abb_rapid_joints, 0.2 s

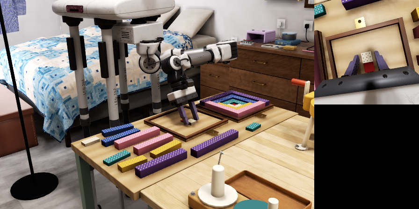R joints -37 97 83 136 106 91 -92, 619 -186 885, 44 -5 -90, -12 -99 -1, 45. Torso joints 550. Camera 1337 -1129 1391, -64 68 -35, 74 68 -4
MoveAbsJ [-36.8,97.3,82.7,135.8,105.8,91.4,-92.4], vmax, fine, tool0;
g_MoveTo 45.3;
Set_torso [550.4];

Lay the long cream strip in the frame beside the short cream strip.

MoveAbsJ [-36.4,99.1,78.4,134.8,101.6,92.7,-90.8], vmax, fine, tool0;
